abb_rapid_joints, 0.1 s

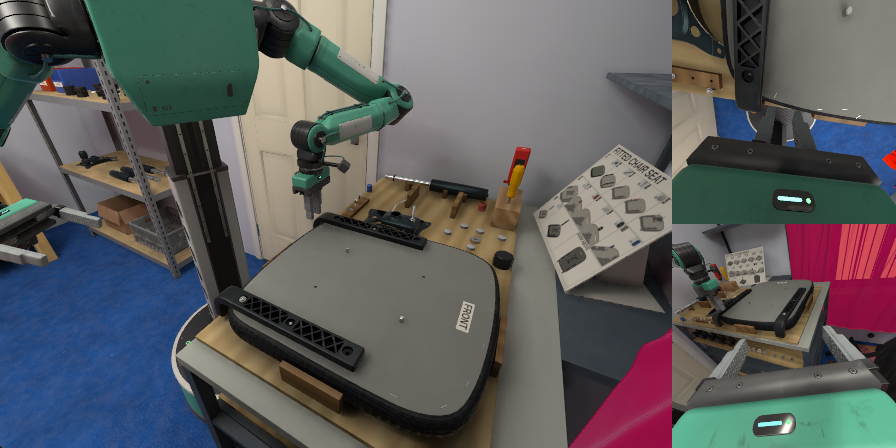R joints -56 30 27 129 -62 48 -89, 291 -317 229, 63 73 -26, 76 -65 -1, 110. L joints 39 52 -82 134 45 -88 104, 312 190 127, 1 0 -100, 40 -92 0, 26. Torso joints 806. Base. Camera 947 -195 523, -70 51 -51, 59 80 -1
T_ROB_R: MoveAbsJ [-56.1,30.3,27.4,129.1,-62.0,47.8,-88.8], vmax, fine, tool0;
T_ROB_R: g_MoveTo 110.0;
T_ROB_L: MoveAbsJ [38.5,51.8,-81.5,134.1,44.6,-87.9,103.9], vmax, fine, tool0;
T_ROB_L: g_MoveTo 26.2;
Set_torso [806.1];
Set_base [0.0,0.0,0.0];

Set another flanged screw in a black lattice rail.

T_ROB_R: MoveAbsJ [-56.0,30.3,27.3,129.0,-62.1,47.8,-88.8], vmax, fine, tool0;
T_ROB_L: MoveAbsJ [35.8,60.9,-82.4,137.6,42.6,-82.6,101.5], vmax, fine, tool0;
Set_base [-0.2,0.0,0.0];
